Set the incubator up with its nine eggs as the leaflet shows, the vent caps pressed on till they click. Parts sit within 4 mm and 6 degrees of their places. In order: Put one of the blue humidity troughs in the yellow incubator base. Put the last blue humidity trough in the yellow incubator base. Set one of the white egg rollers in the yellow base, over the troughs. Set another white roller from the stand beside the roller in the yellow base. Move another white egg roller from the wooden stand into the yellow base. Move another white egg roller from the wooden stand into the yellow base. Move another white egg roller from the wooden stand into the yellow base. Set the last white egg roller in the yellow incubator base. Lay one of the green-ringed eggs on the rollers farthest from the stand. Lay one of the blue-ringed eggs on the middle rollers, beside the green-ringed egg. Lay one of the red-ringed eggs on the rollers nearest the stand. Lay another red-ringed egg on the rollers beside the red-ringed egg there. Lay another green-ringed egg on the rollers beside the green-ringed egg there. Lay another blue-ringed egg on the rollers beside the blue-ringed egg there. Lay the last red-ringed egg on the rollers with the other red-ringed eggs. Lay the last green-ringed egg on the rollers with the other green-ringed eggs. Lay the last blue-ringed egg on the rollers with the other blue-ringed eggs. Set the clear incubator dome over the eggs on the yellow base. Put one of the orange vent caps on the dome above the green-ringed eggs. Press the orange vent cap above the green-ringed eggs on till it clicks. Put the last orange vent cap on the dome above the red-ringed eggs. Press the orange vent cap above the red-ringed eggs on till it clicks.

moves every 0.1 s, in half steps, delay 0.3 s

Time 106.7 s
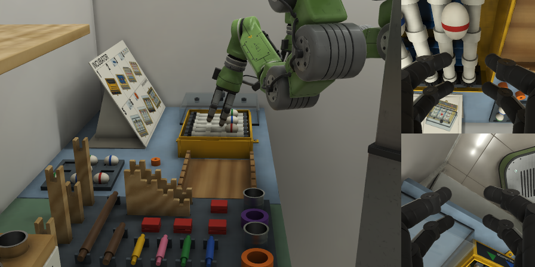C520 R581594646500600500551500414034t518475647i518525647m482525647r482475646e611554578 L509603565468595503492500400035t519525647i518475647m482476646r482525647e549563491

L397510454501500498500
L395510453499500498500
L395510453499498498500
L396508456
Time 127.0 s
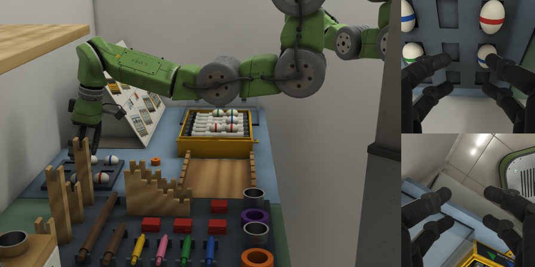C520 R580594645500600500551500414034t518475647i518525647m482525647r482475646e611553578 L423612519479598502495501400036t519526647i518474646m482475646r482525646e511560497

hold
hold
hold
hold
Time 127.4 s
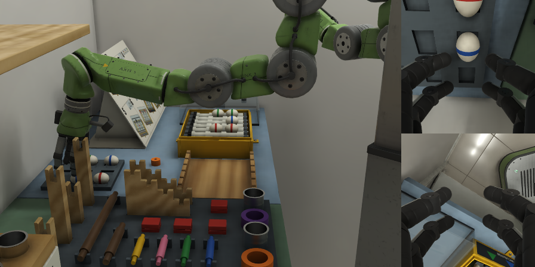C520 R580594645500600500551500414034t518475647i518525647m482525647r482475646e611553578 L418616514478598502495501400036t519526647i518474646m482475646r482525646e507561496

L500516500
L498532499
L500534500
L500524500
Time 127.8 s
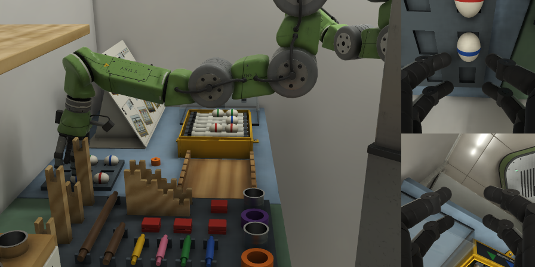C520 R580594645500600500551500414034t518475647i518525647m482525647r482475646e611553578 L418616514478597502495500400036t519526647i518474646m482475646r482525646e508561496

L502512501
hold
hold
L502498499
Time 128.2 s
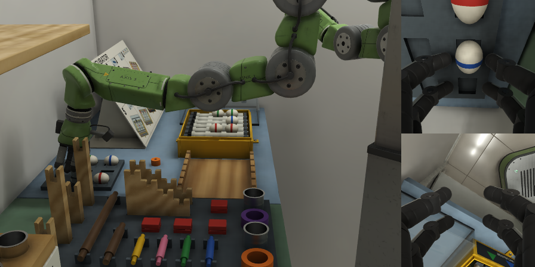C520 R580594645500600500551500414034t518475647i518525647m482525647r482475646e611553578 L418623514478598501495500400036t519526647i518474646m482475646r482525646e507563496

hold
Lt500494500i500505500m500505500r500495500
hold
Lt500494500m500505500r500495500
Lt500499500i500501500m500501500r500499500
Lt500496498i500506498m500504498r500496498
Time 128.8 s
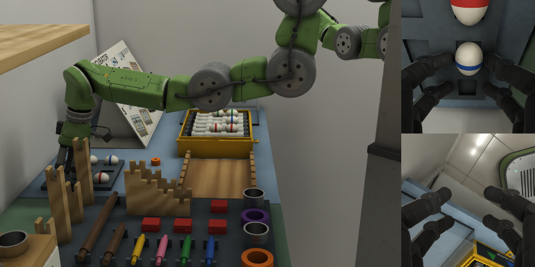C520 R580594645500600500551500414034t518475647i518525647m482525647r482475646e611553578 L418623514478597502495500400030t519522647i518476646m482477647r482523647e507563496

Lt500492497i500511497m500509497r500491497
Lt500490496i500514495m500512496r500488496
Lm500509497r500491497
L502484499t500490496i500515495m500506498r500494498
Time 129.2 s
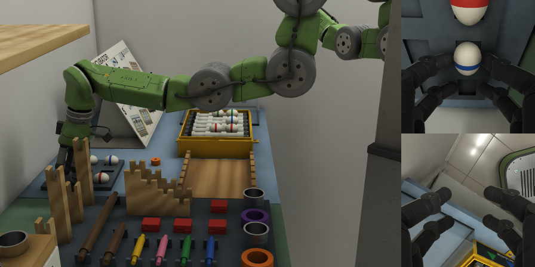C520 R580594645500600500551500414034t518475647i518525647m482525647r482475646e611553578 L418623514478597502495500400027t519520647i518478646m482482646r482519645e507563496

L502462501t500490497i500514496
L514440510m500501500r500499500
L536428527
L558434546t500492498i500512497m500498501r500502501
